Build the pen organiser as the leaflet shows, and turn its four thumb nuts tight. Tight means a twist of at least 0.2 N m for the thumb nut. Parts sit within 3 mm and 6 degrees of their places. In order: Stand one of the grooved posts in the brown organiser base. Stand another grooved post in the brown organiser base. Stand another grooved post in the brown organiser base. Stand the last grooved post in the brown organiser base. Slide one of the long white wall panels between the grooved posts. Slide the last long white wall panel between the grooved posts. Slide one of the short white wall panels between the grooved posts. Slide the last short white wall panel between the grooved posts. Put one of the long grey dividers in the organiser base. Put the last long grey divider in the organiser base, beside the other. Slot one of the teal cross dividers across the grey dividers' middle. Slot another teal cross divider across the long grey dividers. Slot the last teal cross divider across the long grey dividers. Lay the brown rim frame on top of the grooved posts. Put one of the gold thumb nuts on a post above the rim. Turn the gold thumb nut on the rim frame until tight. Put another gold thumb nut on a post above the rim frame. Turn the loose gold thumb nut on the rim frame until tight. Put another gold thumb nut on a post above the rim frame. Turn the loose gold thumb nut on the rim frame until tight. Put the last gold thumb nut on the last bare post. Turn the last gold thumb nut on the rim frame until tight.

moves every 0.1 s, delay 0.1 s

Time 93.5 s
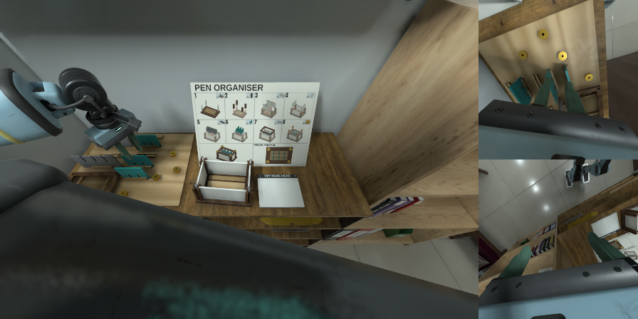C553 R589545266499600499403499526110e627496199 L412600337500600500453500412028e361543281 E515553

L448500509500482500500
L449500509500482500500
L450500509500482501500
L452500508500483501500
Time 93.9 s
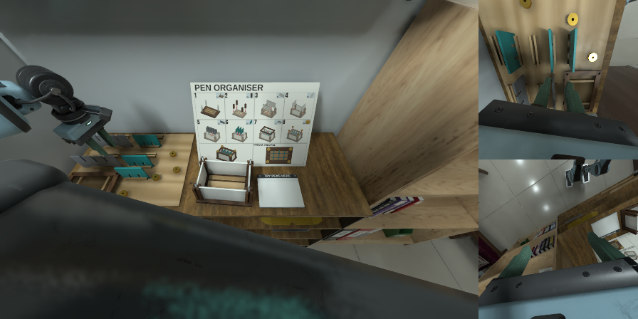C553 R589545266499600499403499526110e627496199 L388600341500600500479500402028e357541271 E515553

L457500507500485501500
L469500505500489500500
L481500503500493500500
L491500502
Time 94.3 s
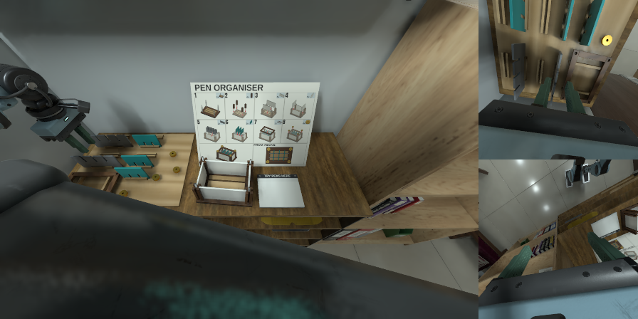C553 R589545266499600499403499526110e627496199 L372600343501600500499500400028e356540268 E515553

L498501501501499501500
hold
hold
hold
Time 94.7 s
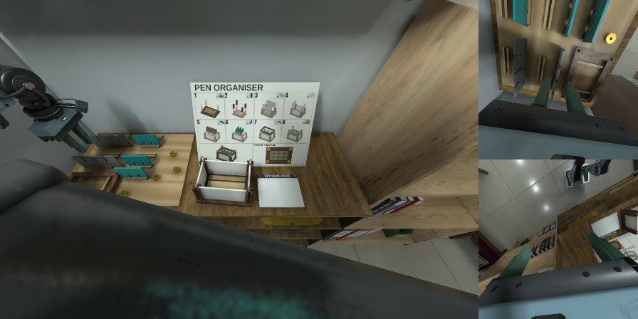C553 R589545266499600499403499526110e627496199 L371600343500600500501500400028e355540268 E515553

L500507500
L500515500
L500525501
L500532501
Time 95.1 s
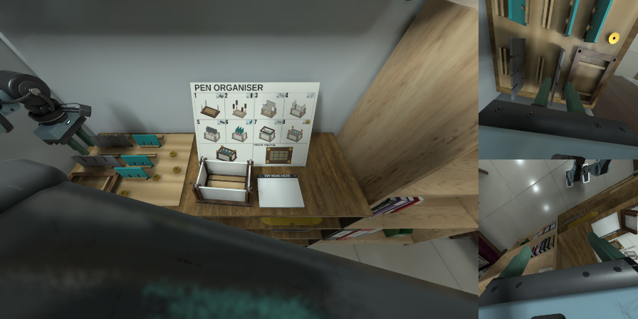C553 R589545266499600499403499526110e627496199 L371605344500600501501501400028e356540268 E515553

L500534500
L500532500
L500524500500500500500
L500515500
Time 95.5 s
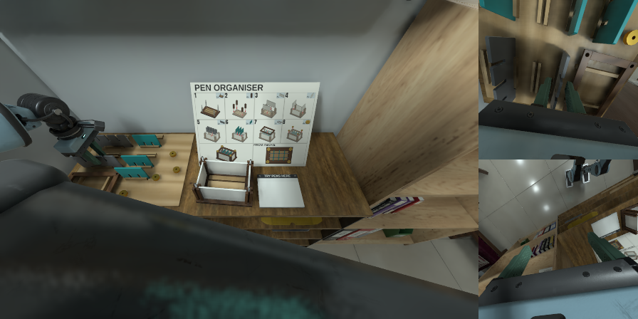C553 R589545266499600499403499526110e627496199 L371619344500600500501500400028e356542271 E515553

L500507500
hold
hold
L500500499500500500472
hold
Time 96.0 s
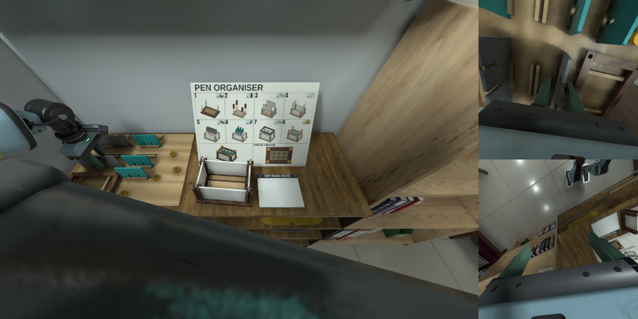C553 R589545266499600499403499526110e627496199 L371622344500600500501500400028e357543272 E515553

L500500500
hold
hold
hold
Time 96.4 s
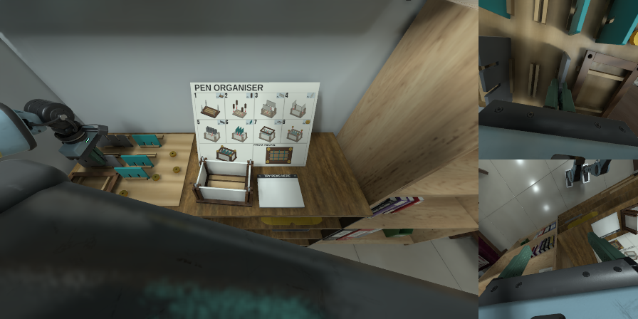C553 R589545266499600499403499526110e627496199 L371622344500600500501500400004e357543272 E515553

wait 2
L500493500
L500484500
L500471500
L501460501
